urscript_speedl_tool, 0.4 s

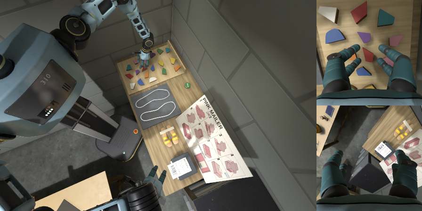R -54 618 -86, 0 100 0, 45 0 89, 112, tips 19 -66 131, 19 66 131, -19 66 131, -19 -66 131. L -168 899 682, -33 94 -11, -31 0 95, 40, tips 19 28 131, 19 -28 131, -19 -28 131, -19 28 131. Base. Camera 975, -5 93 36, 100 5 0

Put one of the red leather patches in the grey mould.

speedl(in_tool([0.000, 0.000, 0.000, 0.00, 0.00, 0.00]), a=5) # right
rq_move(0) # right
set_thumb([0.000, 0.000, 0.000]) # right
set_index([0.000, 0.000, 0.000]) # right
set_middle([0.000, 0.000, 0.000]) # right
set_ring([0.000, 0.000, 0.000]) # right
speedl(in_tool([0.000, 0.000, 0.004, 0.00, 0.00, 0.00]), a=5) # left
rq_move(163) # left
set_thumb([0.000, 0.000, 0.000]) # left
set_index([0.000, 0.000, 0.000]) # left
set_middle([0.000, 0.000, 0.000]) # left
set_ring([0.000, 0.000, 0.000]) # left
set_base([0.000, 0.000, 0.000])
